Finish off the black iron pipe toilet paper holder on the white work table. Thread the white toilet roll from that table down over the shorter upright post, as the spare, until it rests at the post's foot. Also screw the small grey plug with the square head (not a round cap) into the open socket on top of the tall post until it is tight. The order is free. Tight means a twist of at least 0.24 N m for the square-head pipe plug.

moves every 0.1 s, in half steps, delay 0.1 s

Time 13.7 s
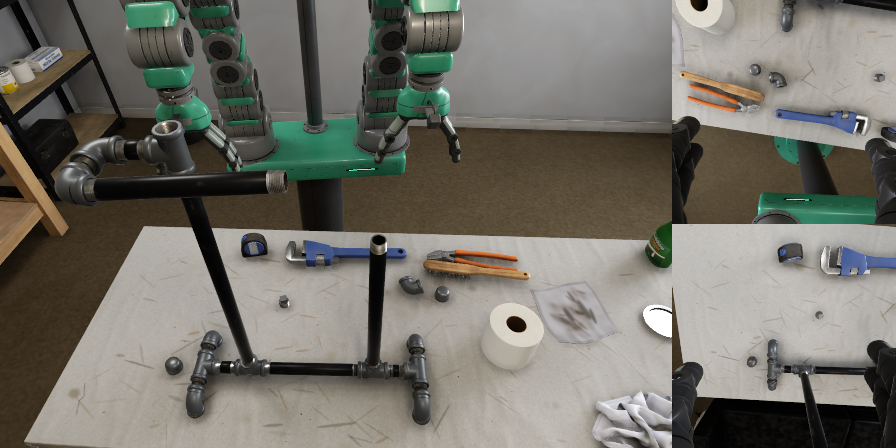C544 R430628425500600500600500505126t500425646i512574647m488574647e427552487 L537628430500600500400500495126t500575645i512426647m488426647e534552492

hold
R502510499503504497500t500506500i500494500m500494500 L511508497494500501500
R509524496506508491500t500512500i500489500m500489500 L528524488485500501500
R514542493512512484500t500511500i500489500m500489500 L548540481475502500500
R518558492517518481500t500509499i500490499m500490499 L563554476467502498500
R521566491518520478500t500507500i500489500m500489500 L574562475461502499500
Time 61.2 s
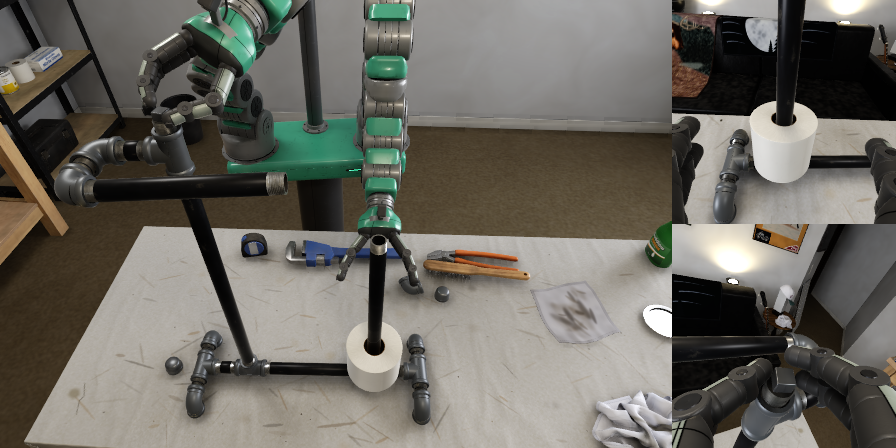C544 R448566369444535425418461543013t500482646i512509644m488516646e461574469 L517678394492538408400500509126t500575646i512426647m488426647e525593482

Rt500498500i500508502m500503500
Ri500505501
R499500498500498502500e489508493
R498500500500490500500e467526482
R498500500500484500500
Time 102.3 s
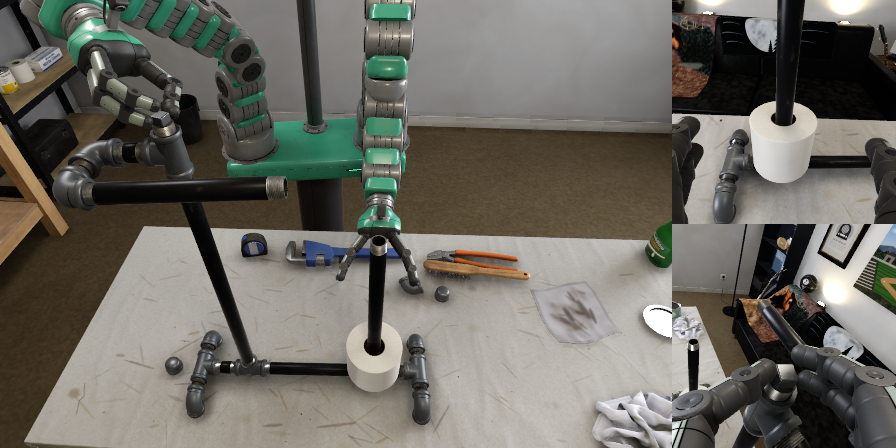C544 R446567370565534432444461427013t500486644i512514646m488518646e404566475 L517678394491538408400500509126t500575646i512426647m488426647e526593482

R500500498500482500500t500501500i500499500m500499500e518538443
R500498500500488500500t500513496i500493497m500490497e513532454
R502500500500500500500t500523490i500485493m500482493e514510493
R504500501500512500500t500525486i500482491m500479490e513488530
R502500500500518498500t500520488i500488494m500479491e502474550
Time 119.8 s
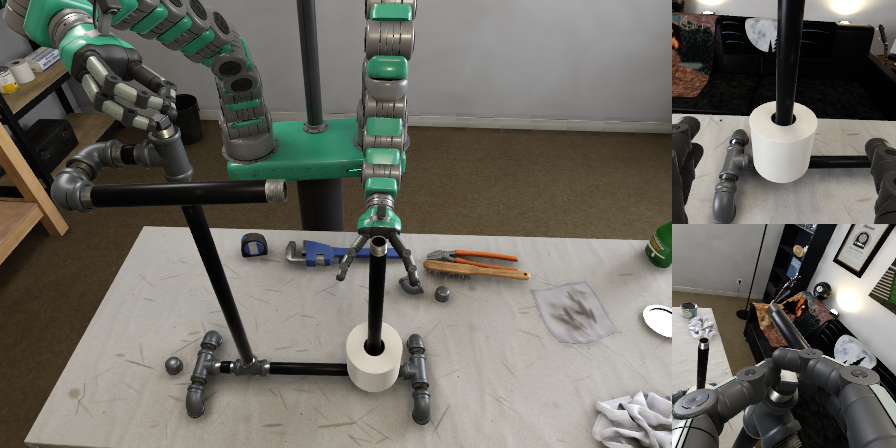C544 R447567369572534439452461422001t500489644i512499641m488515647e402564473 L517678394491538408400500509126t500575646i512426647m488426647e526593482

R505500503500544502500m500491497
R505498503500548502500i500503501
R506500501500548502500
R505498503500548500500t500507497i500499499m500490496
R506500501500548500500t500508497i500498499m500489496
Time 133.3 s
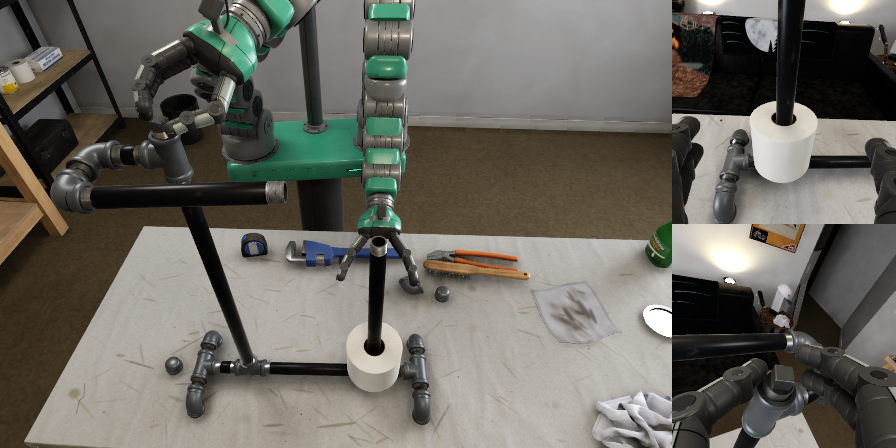C544 R448567367442534426419461544024t500478646i512518646m488521647e463575468 L517678394492538408400500509126t500575646i512426647m488426647e525593482

hold
hold
R498498500500492500500
R498498500500484500500e462492520
R496498499500482500500e452496519
R500500498500480500500e448502512
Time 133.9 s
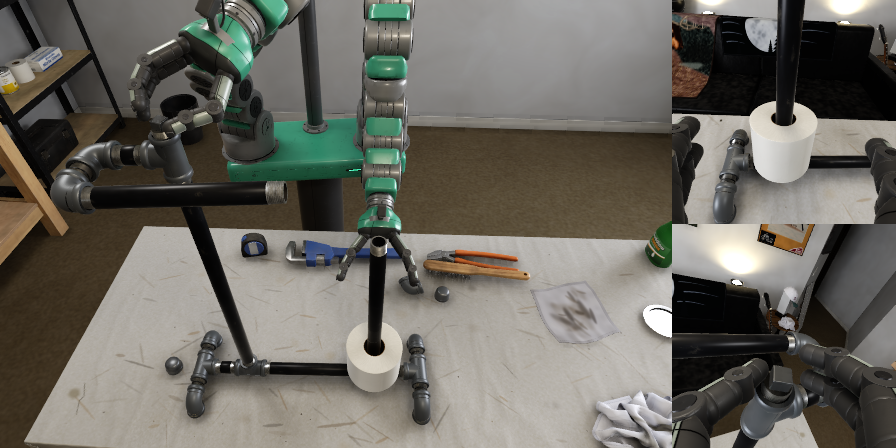C544 R448567367447534422417461539024t500479646i512520646m488521647e459574470 L517678394491538408400500509126t500575646i512426647m488426647e525593482

R500502498500478498500e436512501
R500500500500478498500e424520490
R498502501500476500500e423522488
R498500501500474500500e421522487
R498500501500468500500e412532481
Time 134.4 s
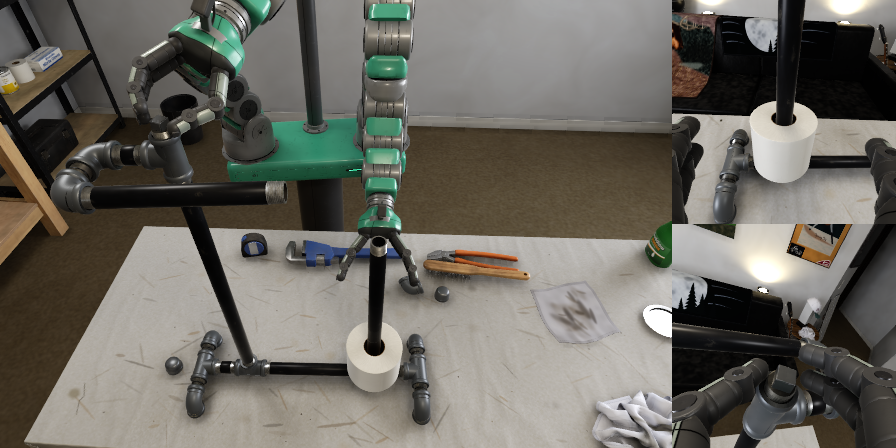C544 R448567367462534414411461523024t500479646i512520646m488521647e444577470 L517678394491538408400500509126t500575646i512426647m488426647e525593482

R498498501500462498500
R495498503500458498500e402538479
R492498500500458500500e404526489
R492498500500458500500e406514498
R497496503498458500500e411508503
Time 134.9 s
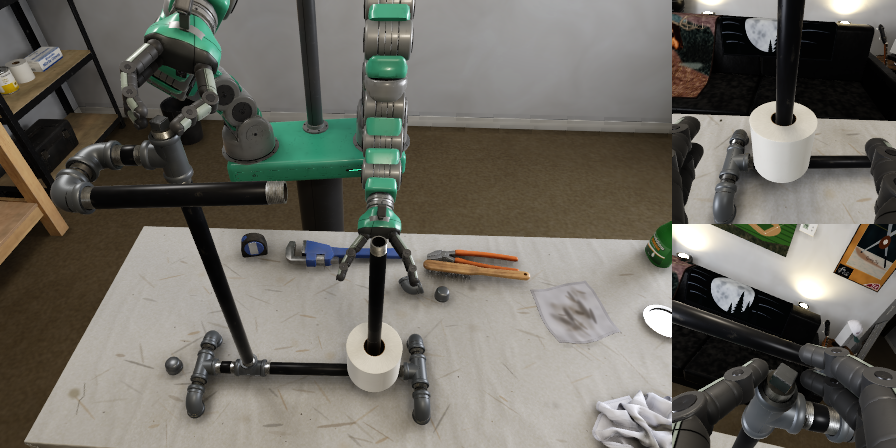C544 R447568367492535407408461493024t500479646i512520646m488521647e422585466 L517678394491538408400500509126t500575646i512426647m488426647e525593482

R497498503498458500500e413506504
R496498501500456500500e418506501
R494500501500456498500e423504496
R494498501500458498500e429510487
R494498501499458498500e436510483
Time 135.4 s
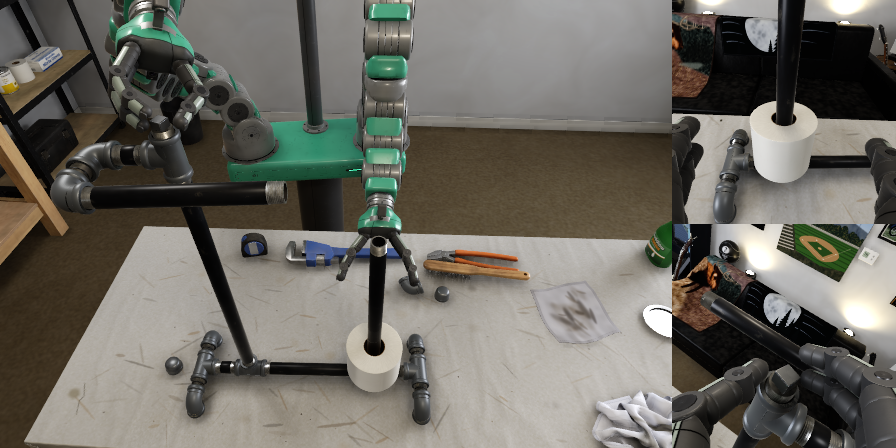C544 R447567368526535410417461461024t500479646i512520646m488521647e401586466 L517678394491538408400500509126t500575646i512426647m488426647e525593482

R498498500498458500500e443514472
R496496499498458500500e450518461
R496500499500458500500
R495500497500460500500
R497502497500460500500t500504500i500497501m500496500
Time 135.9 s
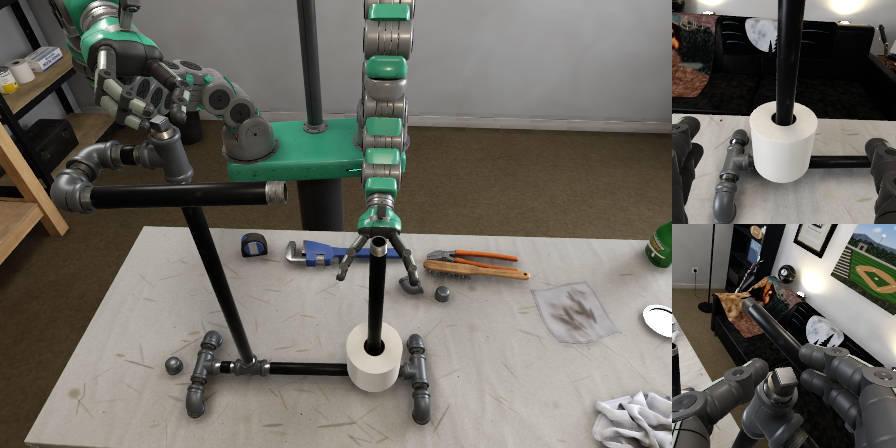C544 R447567368554534423434461436024t500479646i512520646m488521647e387590458 L517678394491538408400500509126t500575646i512426647m488426647e525593482

R497502497500460500500t500506500i500496501m500494500
R497500497502462500500t500506500i500495500m500494500
R499500498502466500500t500506500i500494500m500494500
R499498498500472500500t500506500i500494500m500494500
R498498500500476500500t500504500i500494500m500498500
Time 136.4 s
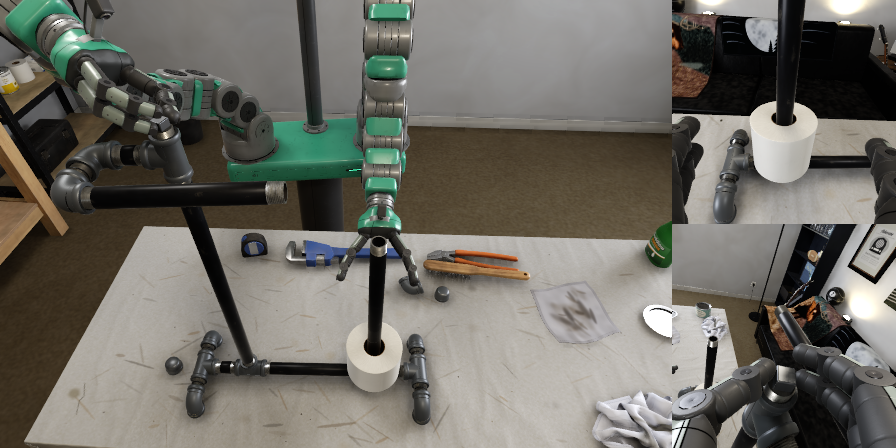C544 R447567368578534448461462416012t500485646i512514647m488515647e382589448 L517678394492538408400500509126t500575646i512426647m488426647e525593482

R500498502500486500500t500501499i500494499m500499499
R500498500500494500500t500500499i500494500
R500500500i500494500
Rt500507498i500497499m500494498
Rt500516493i500492495m500487495
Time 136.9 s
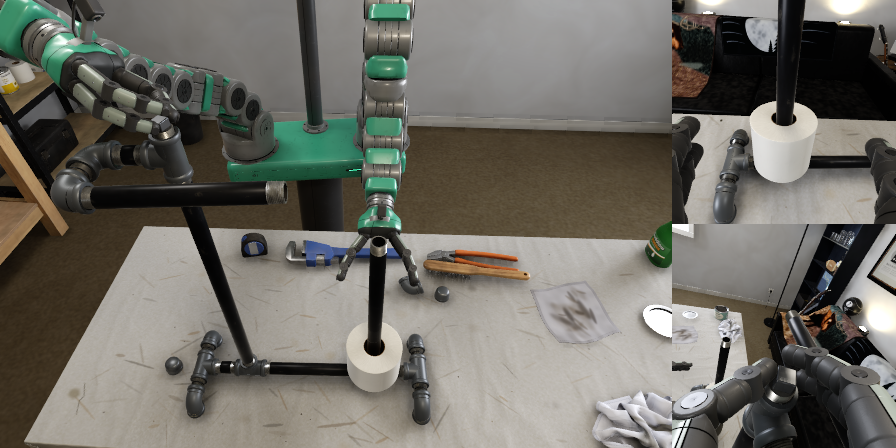C544 R446567368583534455469462413008t500486646i512506647m488515647e385583448 L517678394492538408400500509126t500575646i512426647m488426647e525593482

Rt500516493i500493495m500486495
Rt500513494i500495497
R500498500m500485495
R500498500500502500500t500513494i500498499m500484494
R499498498500508500500t500514494i500497499
R500500500500514500500t500515493m500484493e485514511
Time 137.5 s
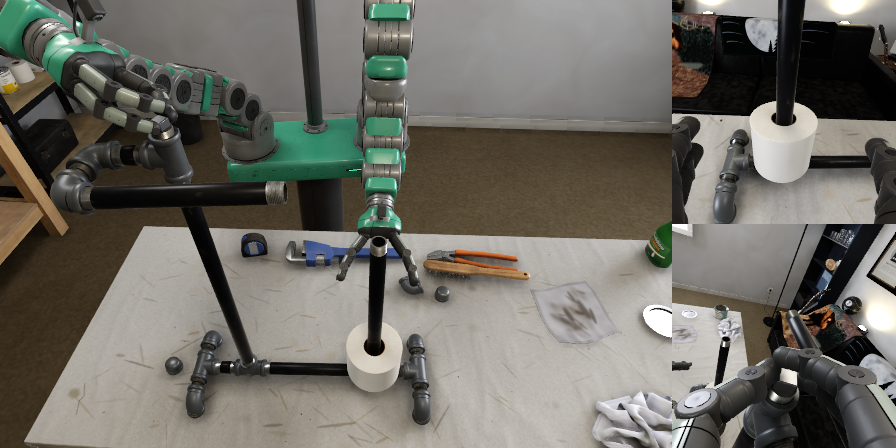C544 R447567368582534455469461413001t500489645i512500643m488515647e385583448 L517678394491538408400500509126t500575646i512426647m488426647e525593482

R500500500500518500500t500518492i500495498m500482493
R500500502500520500500t500520489i500494496m500480491
R500500502500520500500t500523488i500492496m500477490
R500500500500520498500t500523487i500492496m500476489
R500498500499520498500t500524486i500492495m500474488
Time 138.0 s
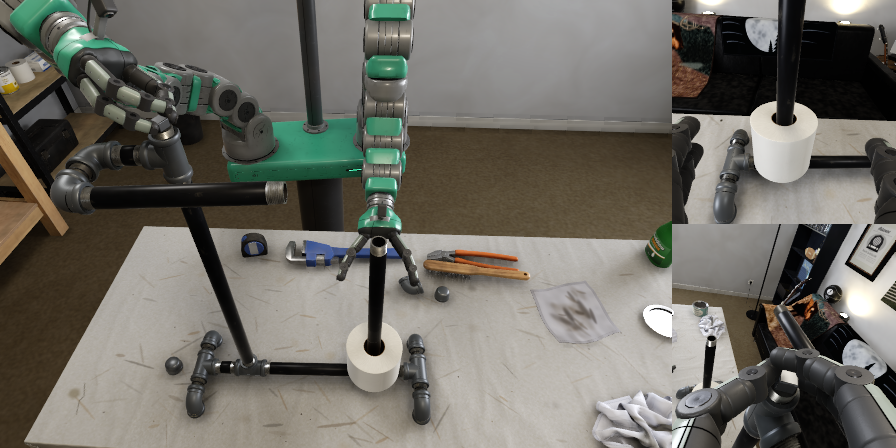C544 R447567368574535443456461419000t500490645i512497642m488515647e383587452 L517678394492538408400500509126t500575646i512426647m488426647e525593482

R500500500500518500500t500525485i500492495m500474487
R500498500500518500500i500492495m500473487
R500498500500520500500
R500498502500520500500
R500498502500520500500
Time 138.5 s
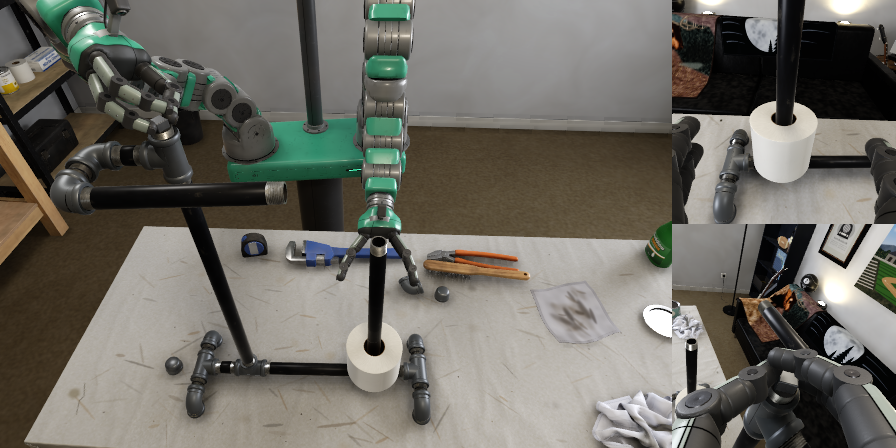C544 R447567368565535432444461427000t500490645i512496641m488515647e384587458 L517678394491538408400500509126t500575646i512426647m488426647e525593482

R500498500498520500500
R498498500498520500500
R500498502500520498500
R500498500500520498500
R498498500500520500500
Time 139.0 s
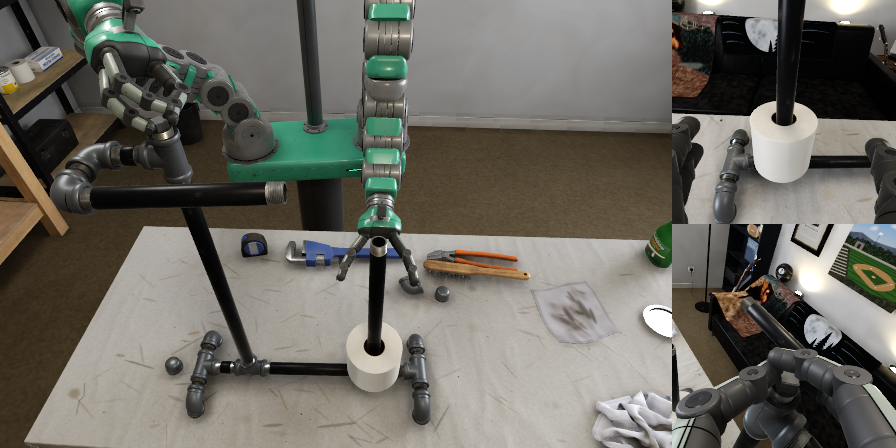C544 R448567368551534421431461439000t500491644i512496641m488516648e388585465 L517678394492538408400500509126t500575646i512426647m488426647e525593482

R498498500500520500500
R498498500500520500500
R498498500500520500500t500523487m500471485
R498498500500520500500
R498498500500522500500
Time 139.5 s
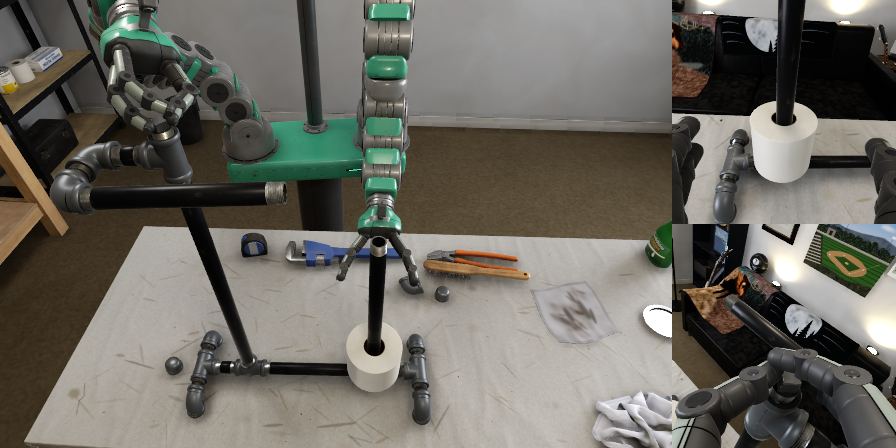C544 R448567368537534414422461451000t500491644i512496641m488516648e394581471 L517678394492538408400500509126t500575646i512426647m488426647e525593482

R498498500500522500500e533476524
R498498500500520500500e531476524
R498498500500520500500e532478520
R496498499500522500500e534482514
R496498499500522500500e536482513
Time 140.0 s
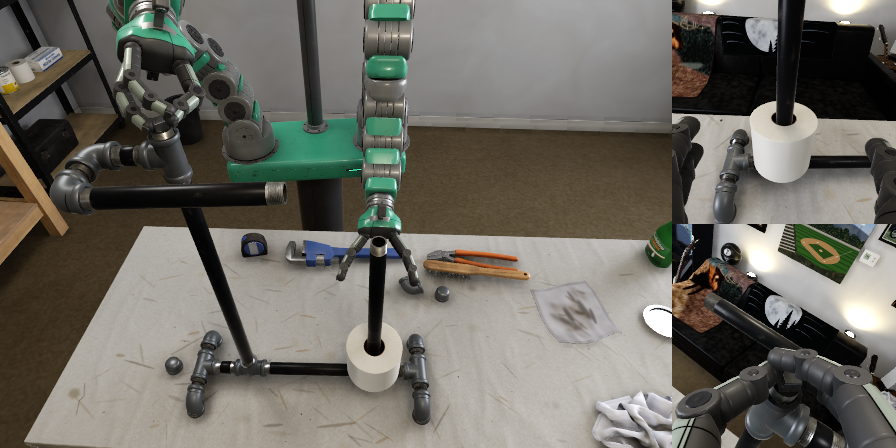C544 R448567368522534409415461465000t500491644i512496641m488516648e402577476 L517678394492538408400500509126t500575646i512426647m488426647e525593482

R498498500500522500500
R496498499500522500500t500522489m500469484
R496498499500522500500
R496498499500522500500
R496498499500522500500
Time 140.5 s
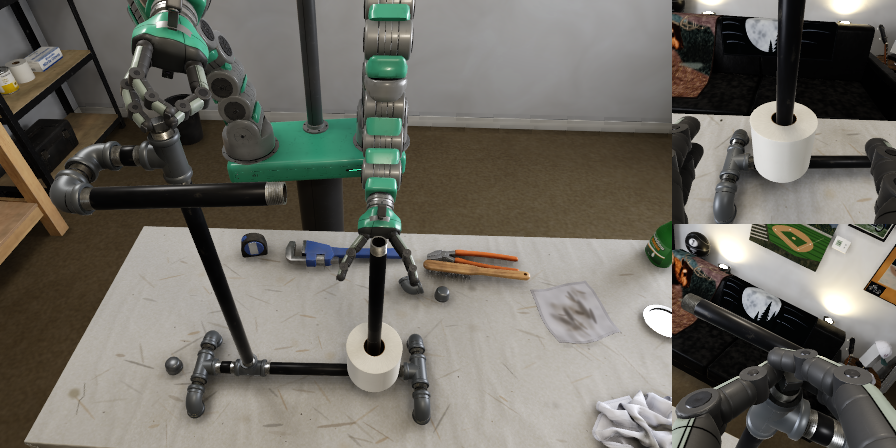C544 R448567368506534406410461480000t500492644i512496641m488517649e411573479 L517678394492538408400500509126t500575646i512426647m488426647e525593482

R496498499500522500500
R496498499500524500500
R496498499502524500500t500521489m500468482
R494498499502524500500
R495498497500524500500
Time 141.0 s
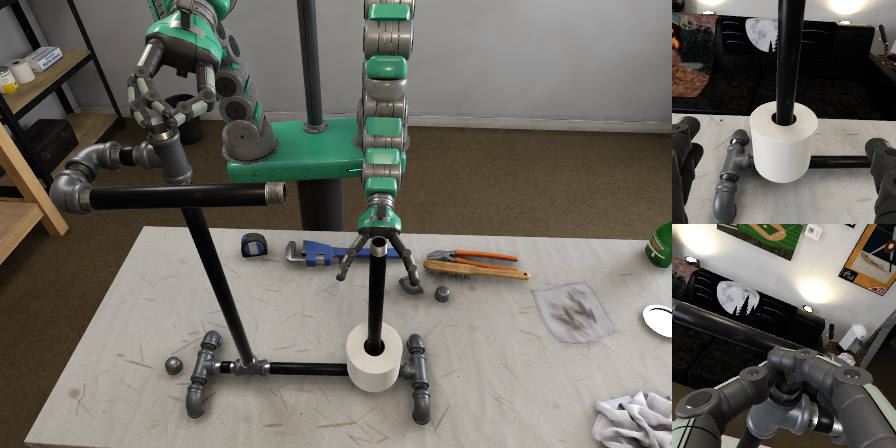C544 R449567367492534406408461494000t500491644i512496641m488517649e423570480 L517678394492538408400500509126t500575646i512426647m488426647e525593482

R494498499500522500500
R494498499500516500500
Rt500517492i500494496m500473486
Rt500507498i500498499m500489496
Rt500499500i500501500m500501500
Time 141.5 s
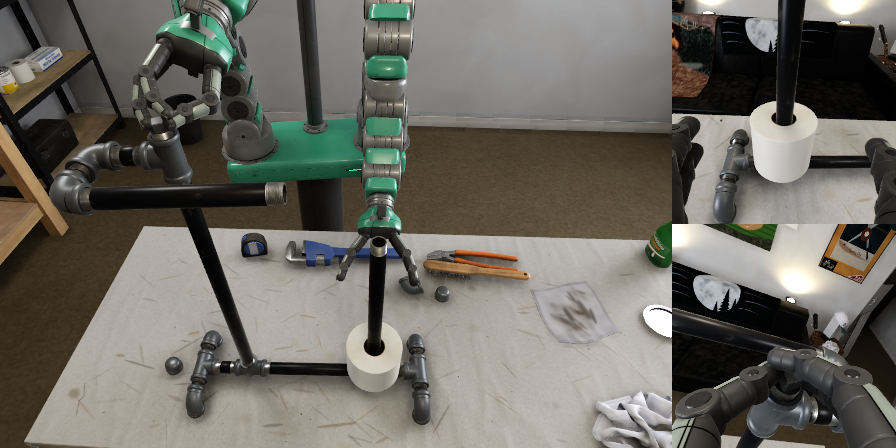C544 R449568367479535409408461506000t500491644i512496641m488518649e433568481 L517678394492538408400500509126t500575646i512426647m488426647e525593482

Rt500499500i500501500
Rt500499499i500502500m500502499
R494500499t500499499i500503500m500502499
Rt500496500i500508502m500504500
R496500499t500490501i500517504m500504499
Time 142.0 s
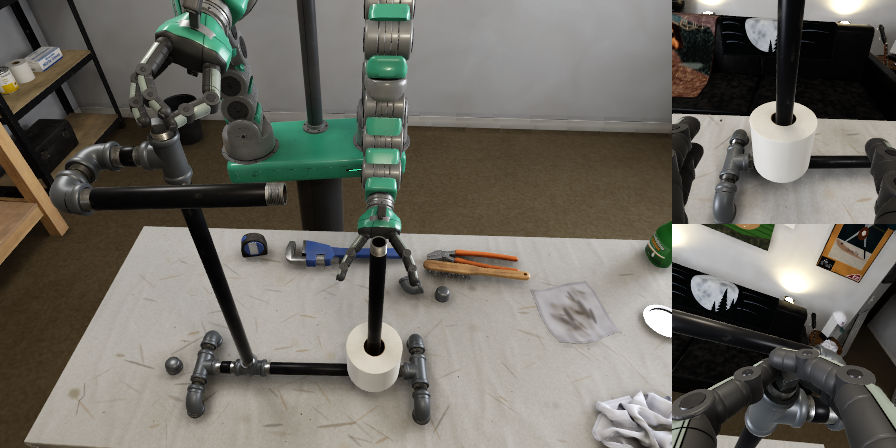C544 R448567367478535409408461508005t500487644i512498641m488520649e433568481 L517678394491538408400500509126t500575646i512426647m488426647e525593482

Rt500489501i500518504m500501498
Rt500490501i500514503m500499498
Rt500498501i500509502m500498499
Rt500502501
Rt500504500
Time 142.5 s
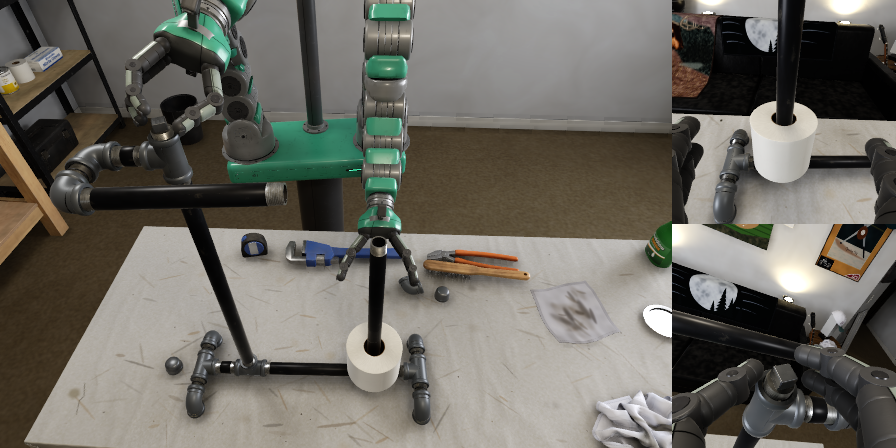C544 R448567367477535409408461508028t500475645i512517646m488522647e433568481 L517678394492538408400500509126t500575646i512426647m488426647e525593482

hold
hold
R499500498500488500500
R497500497500474500500
R494500499500466500500
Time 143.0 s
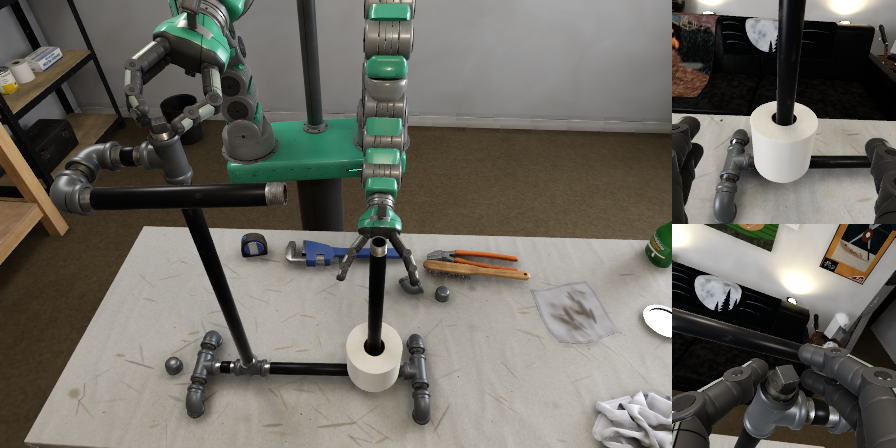C544 R448567367480535408408461505025t500479645i512520646m488521647e431568481 L517678394492538408400500509126t500575646i512426647m488426647e525593482

R498500500500464500500t500503500i500498501m500497500
R496500501500466500500t500505500i500496501m500495500e421520493
R496500501500466500500t500505500m500494500
R500500502500466500500t500505500i500494500m500494500
R498500500500468498500t500505500i500494500m500494500
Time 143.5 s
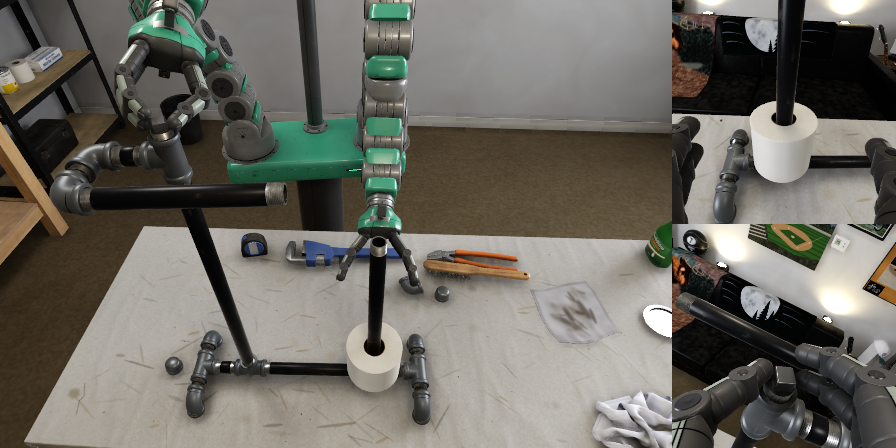C544 R447567367510535407411461476016t500483645i512516647m488516647e411573478 L517678394491538408400500509126t500575646i512426647m488426647e525593482

R498500500500478500500t500505500i500494500m500494500
Rt500500499i500494500m500499500
Rt500500499i500494499m500500499
Ri500494500
Rt500512496i500493496m500489496
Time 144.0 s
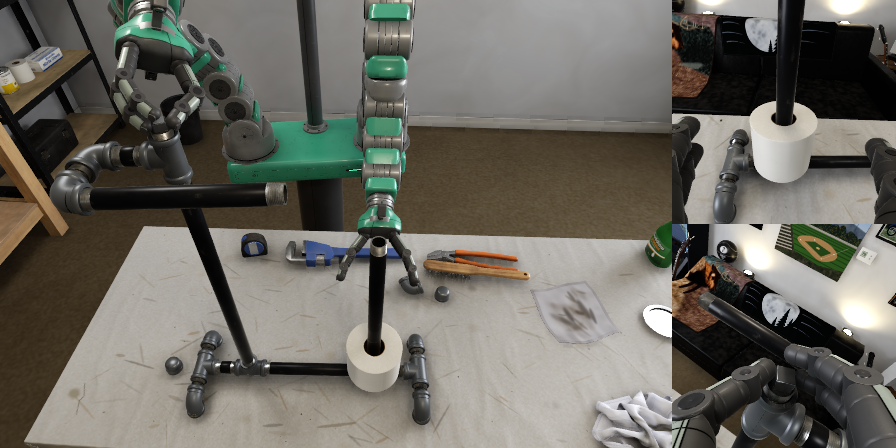C544 R447567367522535409415461465009t500485645i512508647m488515647e402576476 L517678394491538408400500509126t500575646i512426647m488426647e525593482

Rt500522490i500487492m500481492
Rt500528485i500483489m500475488
Rt500525486i500487493m500474488
Ri500492496
R500498502498508500500
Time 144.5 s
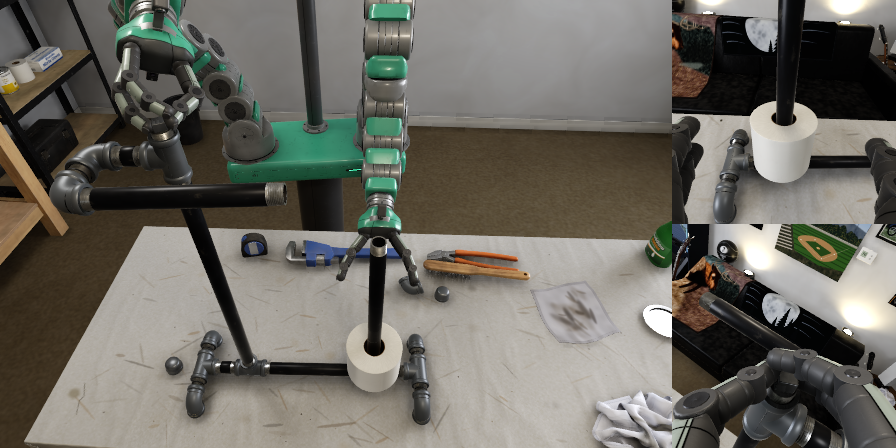C544 R448567367522535409415461465000t500489644i512495640m488514647e403576476 L517678394492538408400500509126t500575646i512426647m488426647e525593482

R500498500499514498500
R500498500500518500500m500473487
R500498500500518500500
R500498500500518500500
R500498500500518500500
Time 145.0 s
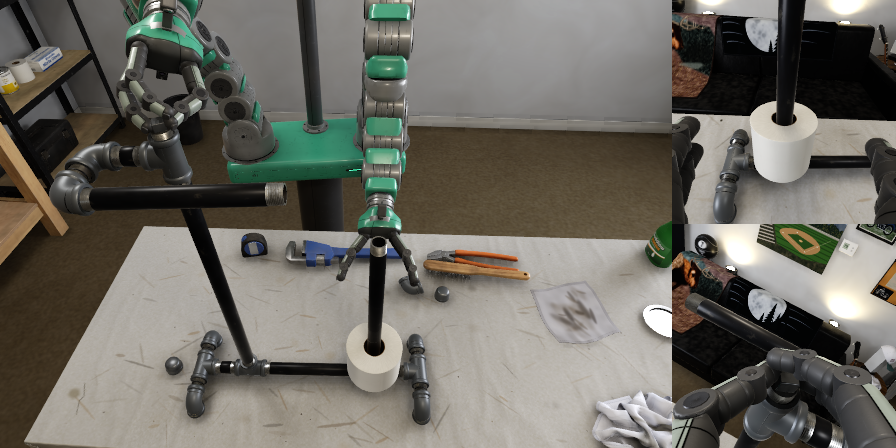C544 R448567367512534407412461474000t500490644i512495641m488515647e408574478 L517678394492538408400500509126t500575646i512426647m488426647e525593482

R500498500500520500500
R498498500500520500500
R498498500500520500500
R498498500500520500500t500522488m500471485
R496498499500520500500
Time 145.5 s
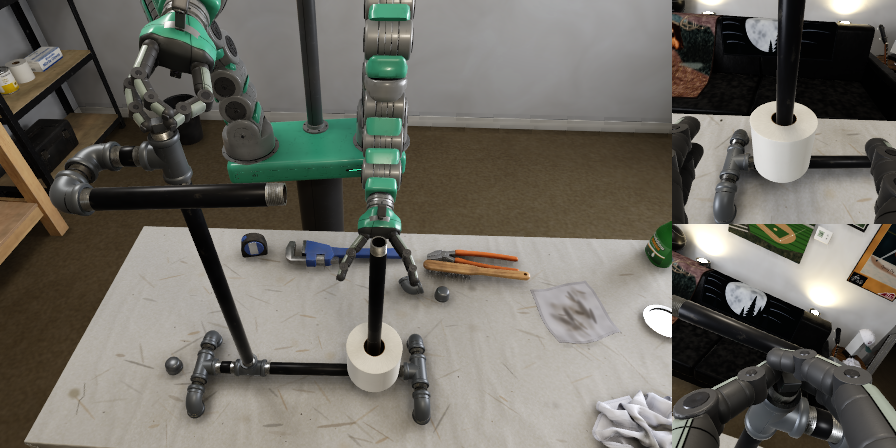C544 R448567367497535406409461488000t500490644i512495641m488515648e418571479 L517678394492538408400500509126t500575646i512426647m488426647e525593482

R496498499500520500500
R496498499500520500500
R496498499500520500500t500521489m500469484
R496498499500522500500
R496498499498522500500
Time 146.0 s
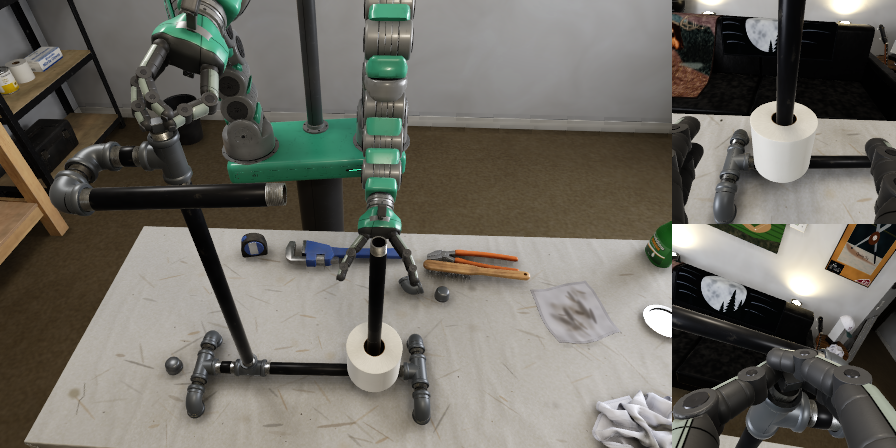C544 R449568367482535408408461503000t500491643i512495640m488517649e429568480 L517678394492538408400500509126t500575646i512426647m488426647e525593482

R495500497498522500500
R494498499500520500500t500520490m500467482
R494498499500514500500
Rt500515493i500495497m500475488
Rt500505498i500498499m500491497
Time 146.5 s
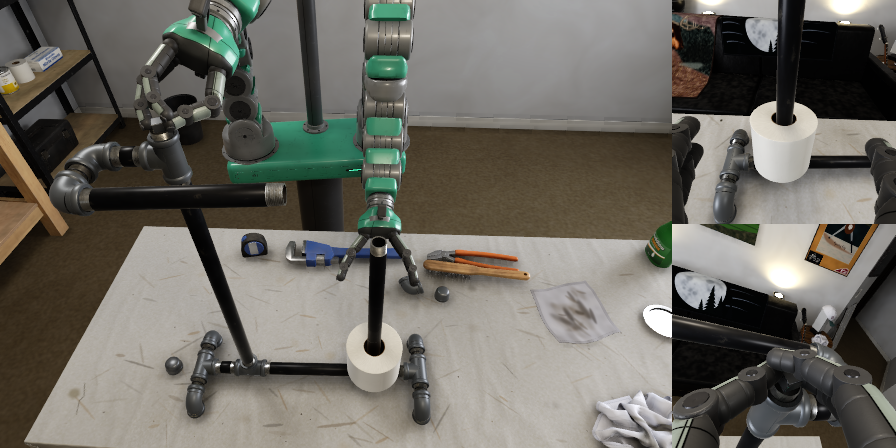C544 R449567367471535411409461515000t500491643i512495640m488517649e443567481 L517678394492538408400500509126t500575646i512426647m488426647e525593482

R492498500t500499500i500501500m500501500
Ri500502500
R494500499500504500500t500500499i500503500m500502499
Rt500500499i500503500m500502499
Rt500496500i500509502m500506499
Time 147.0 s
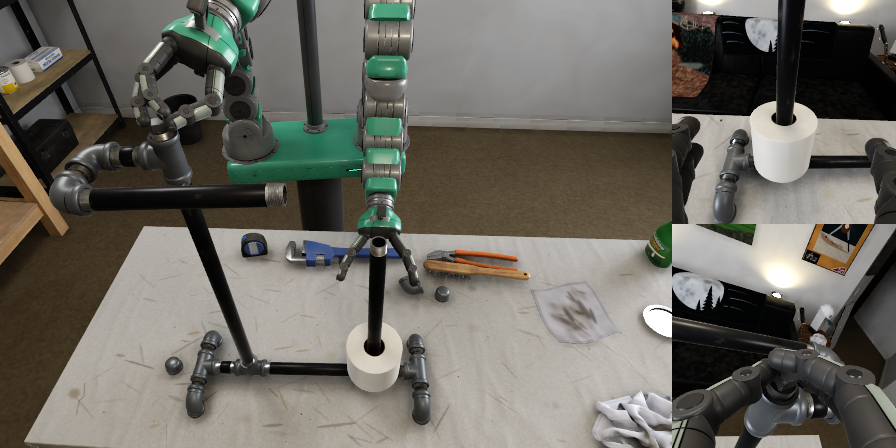C544 R448567367469534411409461516005t500486644i512497640m488519649e444567482 L517678394492538408400500509126t500575646i512426647m488426647e525593482

Rt500491501i500518505m500504499
Rt500490501i500518505m500501498
Rt500490502i500514504
Rt500497501i500508502m500498499
Rt500502500i500505501
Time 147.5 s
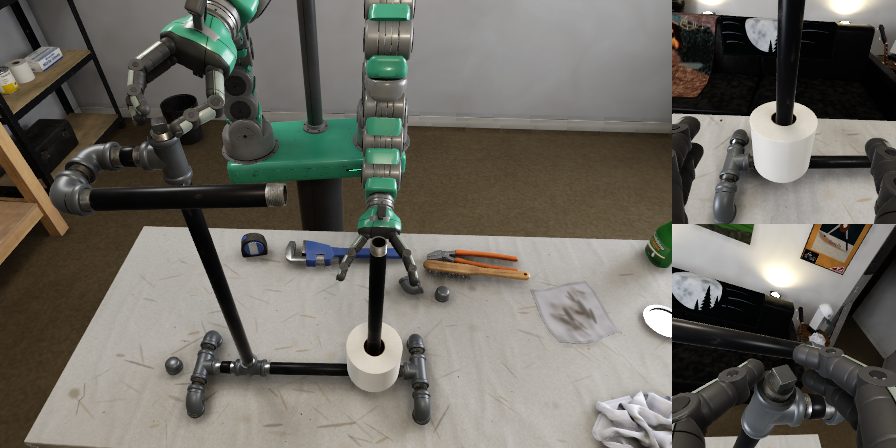C544 R448567367469534412409461517026t500476645i512515645m488522647e445567482 L517678394492538408400500509126t500575646i512426647m488426647e525593482

Rt500505500
hold
hold
R507494514t500497500i500504500m500503500
R513486530t500491500i500509501m500508500
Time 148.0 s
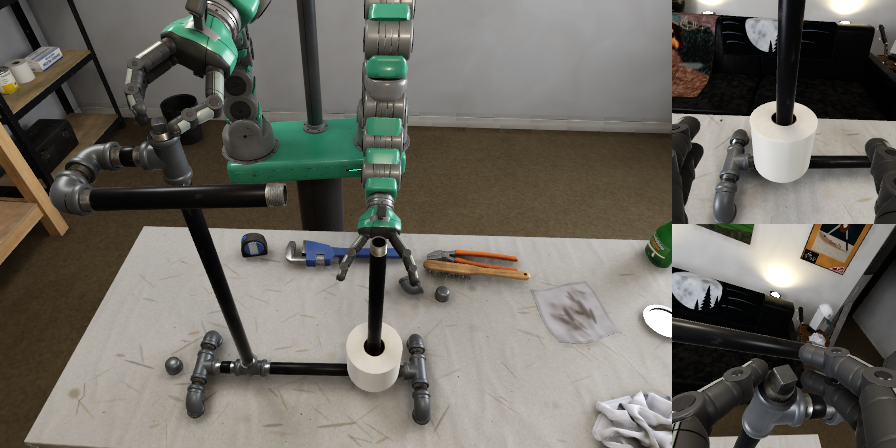C544 R448567367469534412410461517025t500479645i512520646m488521647e445567482 L517678394492538408400500509126t500575646i512426647m488426647e525593482

R519480550t500488500i500512500m500512500
R518480564i500510500e465476527
R523478574
R525482576t500498500
R523486574
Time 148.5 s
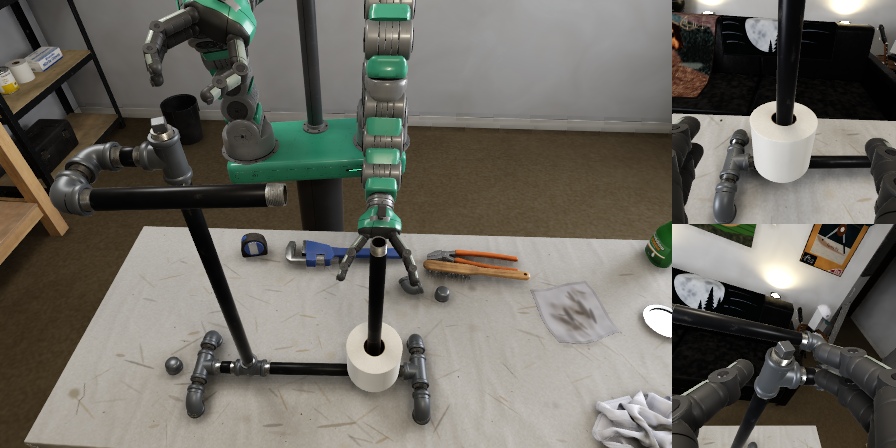C544 R454562382469533411410461517049t500467646i512533647m488533647e437563487 L517678394491538408400500509126t500575646i512426647m488426647e525593482

R521488567
R519492558
R518492545
R508496527
hold
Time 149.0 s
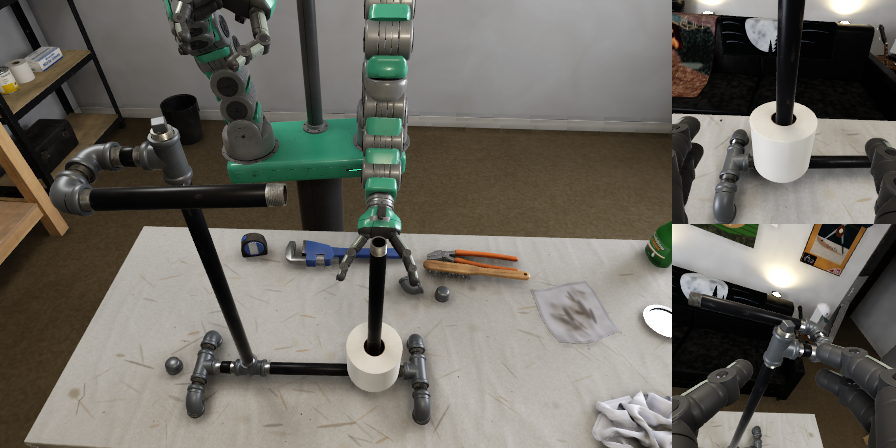C544 R458560396469534411410461517050t500466646i512533646m488533647e433561493 L517678394491538408400500509126t500575646i512426647m488426647e525593482

hold
hold
hold
hold
hold
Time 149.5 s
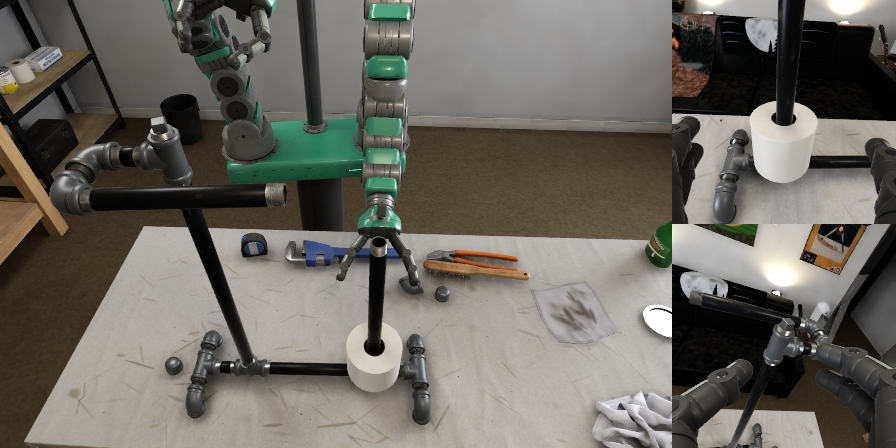C544 R459560397469534411410461517050t500466646i512533646m488533647e434560493 L517678394492538408400500509126t500575646i512426647m488426647e525593482

hold
hold
hold
hold
hold
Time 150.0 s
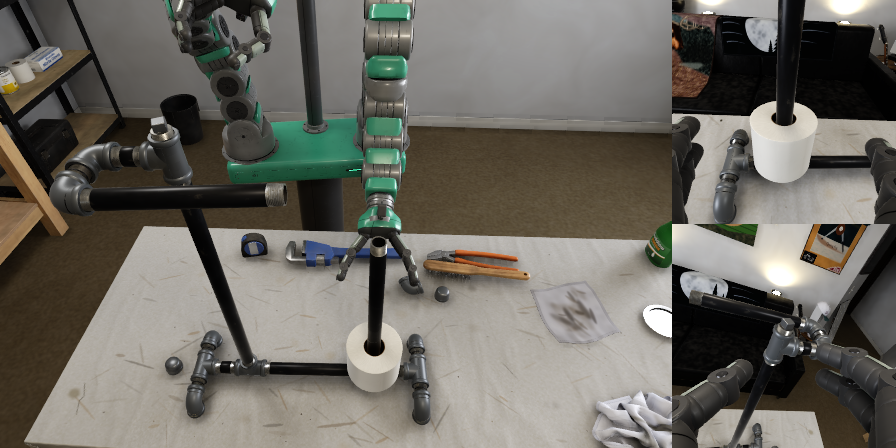C544 R459560397469534412410461517050t500466646i512533646m488533647e434560493 L517678394492538408400500509126t500575646i512426647m488426647e525593482

done
